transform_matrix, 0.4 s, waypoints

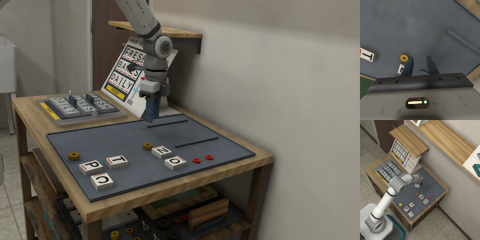R 616 25 90, 0 1 -100, 87 49 0, 35. Base. Camera 72 -747 434, 61 71 -35, 78 -62 9
matrix: -0.493 0.870 -0.002 0.616 0.870 0.493 0.009 0.025 0.009 0.003 -1.000 0.090; gripper: 0.035
base: 0.000 0.000 0.000

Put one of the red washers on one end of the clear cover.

matrix: -0.661 0.750 0.005 0.645 0.750 0.661 -0.002 -0.124 -0.005 0.002 -1.000 0.082
